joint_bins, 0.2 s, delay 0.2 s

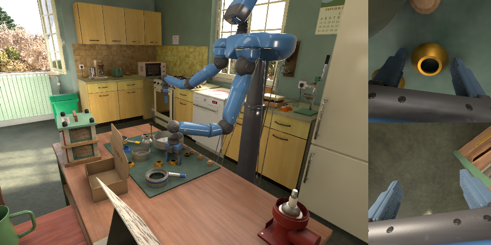R joints 51 50 50 0 -100 -51, 469 -698 944, 0 0 -100, 0 100 0, 94. L joints 5 8 93 0 -101 46, 483 254 802, 0 0 -100, -78 62 0, 74. Torso joints 693. Base. Camera 596 1376 1453, -14 -93 -34, -99 15 2

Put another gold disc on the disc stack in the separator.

128 128 128 128 128 128 255 128 128 128 128 128 128 136 128 128 128 128
